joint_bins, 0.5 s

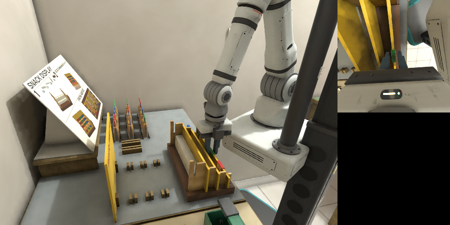R joints -84 20 139 1 21 108, 96 336 74, 0 0 -100, -42 -91 0, 21. Torso joints 495. Base. Camera -288 836 537, 70 -55 -45, -62 -79 0

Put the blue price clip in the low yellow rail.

141 101 128 128 155 115 49 128 128 128 128
